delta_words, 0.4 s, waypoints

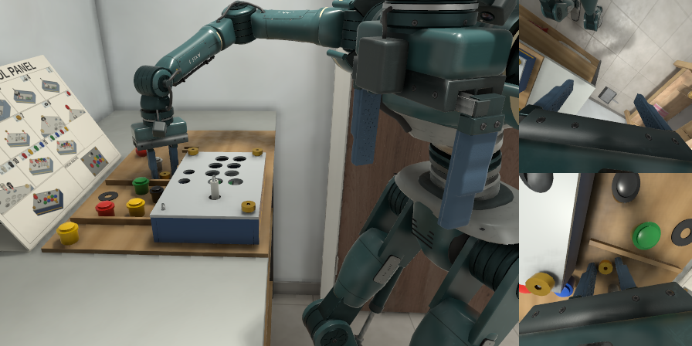R -221 378 819, 0 100 0, -88 0 -47, 34. L 119 145 303, 0 100 0, 32 0 -95, 110. Base. Camera 401, -1 42 91, 100 1 0

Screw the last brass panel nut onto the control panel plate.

R right 0 close 34 L right 0
